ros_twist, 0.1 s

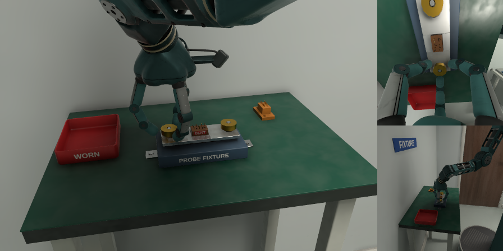R 332 350 57, -1 0 -100, -100 8 1, 39, tips 0 -28 152, 24 14 152, -24 14 152. Base. Camera -102 129 326, 81 34 -48, 37 -93 -4

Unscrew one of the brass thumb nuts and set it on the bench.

twist: {linear: {x: 0.005, y: -0.001, z: -0.002}, angular: {x: 0.01, y: 0.00, z: -2.13}}
gripper: {position: 0.039}
thumb: {thumb_x: 0.000, thumb_y: 0.000, thumb_z: 0.000}
index: {index_x: 0.000, index_y: 0.000, index_z: 0.000}
middle: {middle_x: 0.000, middle_y: 0.000, middle_z: 0.000}
cmd_vel: {linear: {x: 0.000, y: 0.000}, angular: {z: 0.00}}
